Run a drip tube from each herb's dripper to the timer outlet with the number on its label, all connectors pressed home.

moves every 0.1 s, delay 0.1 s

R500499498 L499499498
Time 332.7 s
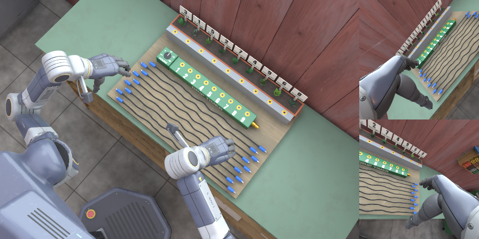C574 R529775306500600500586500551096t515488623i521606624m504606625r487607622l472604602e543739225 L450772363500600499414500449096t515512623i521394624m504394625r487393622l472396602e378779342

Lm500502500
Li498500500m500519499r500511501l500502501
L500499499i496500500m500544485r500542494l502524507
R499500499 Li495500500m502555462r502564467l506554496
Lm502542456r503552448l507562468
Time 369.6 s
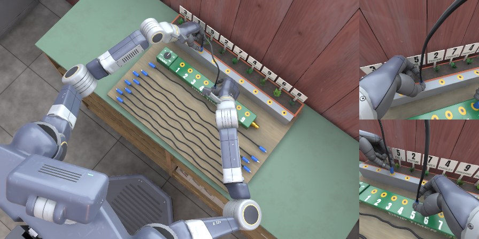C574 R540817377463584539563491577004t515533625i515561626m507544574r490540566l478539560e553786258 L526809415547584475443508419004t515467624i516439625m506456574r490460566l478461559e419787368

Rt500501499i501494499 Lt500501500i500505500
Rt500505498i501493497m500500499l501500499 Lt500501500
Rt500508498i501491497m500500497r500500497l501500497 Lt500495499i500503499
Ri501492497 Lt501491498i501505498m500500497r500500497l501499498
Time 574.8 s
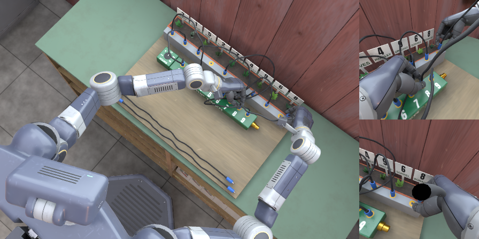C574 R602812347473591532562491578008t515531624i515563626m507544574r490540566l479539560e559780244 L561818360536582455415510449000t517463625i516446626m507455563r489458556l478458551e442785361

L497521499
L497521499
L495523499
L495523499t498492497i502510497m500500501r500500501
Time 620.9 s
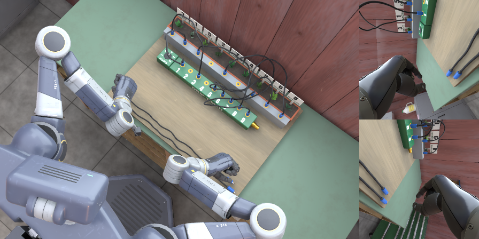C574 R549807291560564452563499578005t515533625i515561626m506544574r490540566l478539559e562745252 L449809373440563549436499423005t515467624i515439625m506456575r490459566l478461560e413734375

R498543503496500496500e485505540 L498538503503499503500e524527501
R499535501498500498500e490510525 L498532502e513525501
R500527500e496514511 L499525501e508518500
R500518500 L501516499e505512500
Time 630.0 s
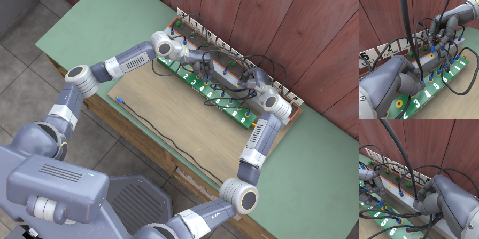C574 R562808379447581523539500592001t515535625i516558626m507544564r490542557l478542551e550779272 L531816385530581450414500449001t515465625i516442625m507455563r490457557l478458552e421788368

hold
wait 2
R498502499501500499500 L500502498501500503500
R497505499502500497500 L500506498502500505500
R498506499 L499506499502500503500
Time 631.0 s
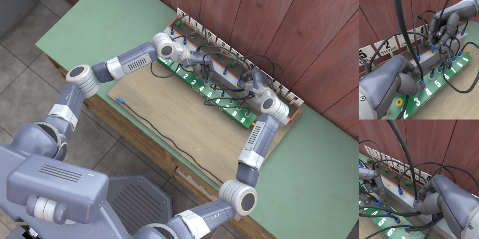C574 R562811380449582524539497592001t515535625i516558626m507544564r490542557l478542551e549781271 L531819385526584452414497449001t515465625i516442625m507455563r490457557l478458552e422787368

R500503498 L500504499t501491497i502509497
R500503498t501511497i502489497r500501499 Lt501489497i502511497r500500499
Rt501513496i502487496m500501499 L499503499t501487496i502513496
Rt502515496i503485495 Lt501486495i502514495m500500499
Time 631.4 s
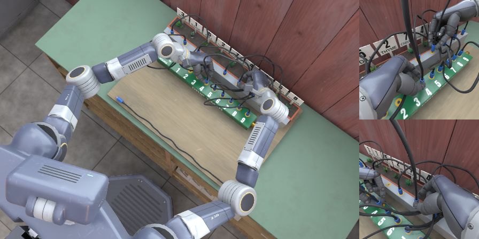C574 R562812379449582524539497592001t515536625i516558626m507544564r490543556l478542551e549781271 L531820385526584452414498449001t516465625i516442625m507455563r490457556l478458552e423788368

Rt502516495i503484494 Lt501484494i503516494l501500499
R499502499t502518494i503482493 Lt501482493i503518493
Rt502519493i503481492 Lt501482494
Ri502481492
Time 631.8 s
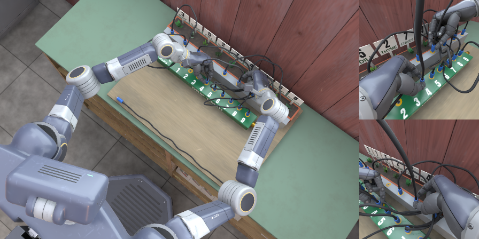C574 R562812379449582524539497592001t515536625i517558626m507545563r490543556l478542551e549781271 L531820385526584452414498449000t516464624i517442626m507455562r490457556l478458551e423788368

hold
hold
hold
hold
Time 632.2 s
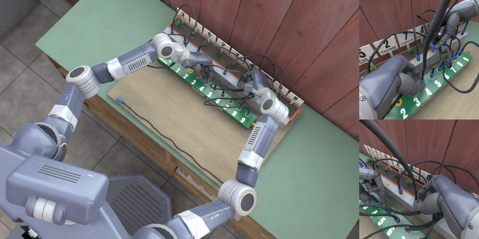C574 R562812379449582524539497592000t515536625i516558626m507545563r490543556l478542551e549781271 L531820385526584452414498449000t516464624i516443625m507455562r490457556l478458551e423788368

hold
hold
hold
hold
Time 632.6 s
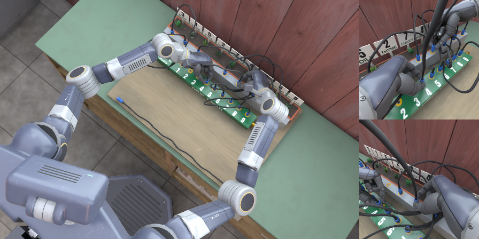C574 R562812379449582524539497592000t515536625i516558626m507545563r490543556l478542551e549781271 L531820385526584452414498449000t516464624i516443625m507455562r490457556l478458551e423788368

hold
hold
R499503499 L499504499e500498501
R500504499t503527489i505474488 L499506499t502475490i504525489
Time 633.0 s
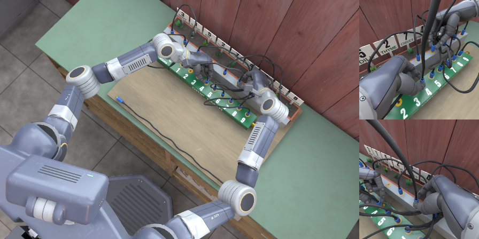C574 R562812379449582524539497592000t515536625i516558626m507545563r490543556l478542551e549781271 L531820385526584452414498449000t516464624i516443625m507455562r490457556l478458551e423788368

R500506499t504530486i506470485 L498508500t503471487i505528486
R500508499t504531486 L499509500i505528486
R500509500 L499510500
R500510500 L499511500
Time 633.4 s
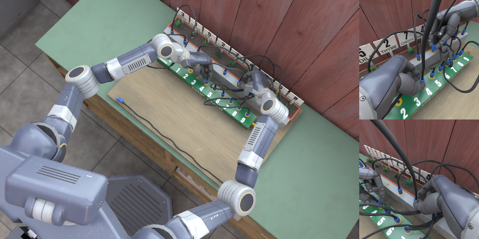C574 R562813379449582525539496592000t515537624i516558626m507545563r490543556l478542551e549782271 L531820385527583452414498449000t516464624i516443625m507455562r490457556l478458551e422787368

hold
hold
R499506499e502499499 L499507498
R498504499 L499504498
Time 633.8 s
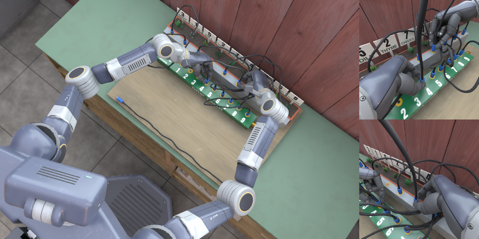C574 R562813379449582525539496592000t515537625i516558626m507545563r490543556l478542551e549782272 L531821386527583452414498449000t517464624i516443625m507455562r490457556l478458551e423788368

R498502500 L499502498
R498500499 L499501497
R498500499
hold
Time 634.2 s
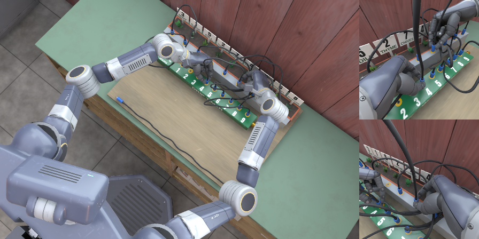C574 R562813380449582524539497592000t515537625i516558626m507545563r490543556l478542551e550781271 L531820385526584452414498449000t516464624i516443625m507455562r490457556l478458551e422788368

hold
hold
hold
hold
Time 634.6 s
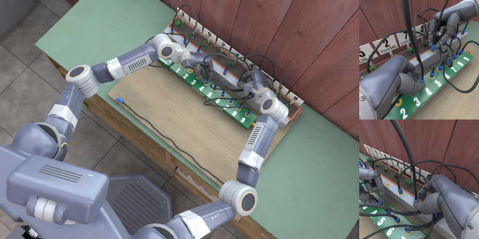C574 R562813380449582524539497592000t515537625i516558626m507545563r490543556l478542551e550781271 L531820385526584452414498449000t516464624i516443625m507455562r490457556l478458551e422788368

hold
L499499499500500500500
hold
R499500499
hold
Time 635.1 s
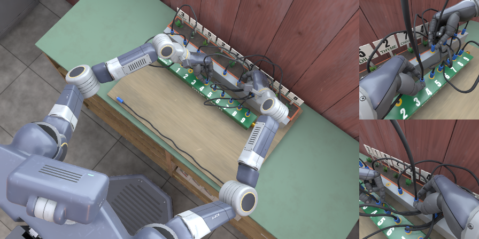C574 R562813380449582524539497592000t515537625i516558626m507545563r490543556l478542551e550781271 L531820385526584452414498449000t516464624i516443625m507455562r490457556l478458551e422788368

hold
Rt504528488i505473487m500499501 Lt502473488i505526487m500500501r500500501l500500501
Rt502515494i503484494m500499505r500498504l501498502 Lt501485494i503515494m500502503r500501502l500500503
Rt501501499i500498499m499499508r500496505l501498505 Lt499499499i500501499m499501507r500502505l501502506
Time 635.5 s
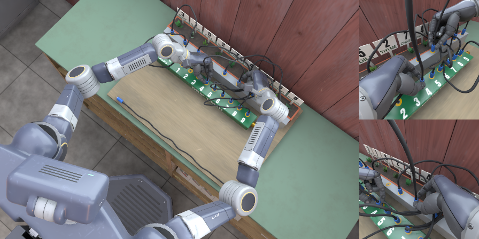C574 R562813380449582524539497592000t515537625i516558626m507545563r490543556l478542551e550781271 L531820385526584452414498449000t516464624i516443625m507455563r490457556l478458551e422788368

Rt500496500i499504500m499499509r500498505l501498508 Lt499504500i499496500m499501510r500502508l501502507
Rt500496500l500499506 Lt499504500r500501507
Ri499503500r500500502 Li499497500l500501503
Rm500500502r500500502 Lm500499502r500500502
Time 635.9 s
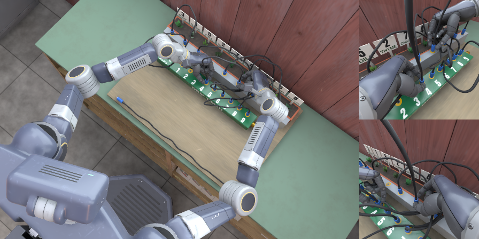C574 R562813380449582524539497592004t515533624i516561626m506543573r490540562l479539559e550781271 L531820385526584452414498449005t515468624i516439625m506457573r490460564l479460558e422788368

Rm500500502r500500502
R498496498502500499500r500500502 L499496498502500497500t500499500i500501500
R497490498505500498500i500499500r500500502 L498490496505500493500i500501500
R497489498505501498500i500499500m500501501r500500502 L498489496505500492500
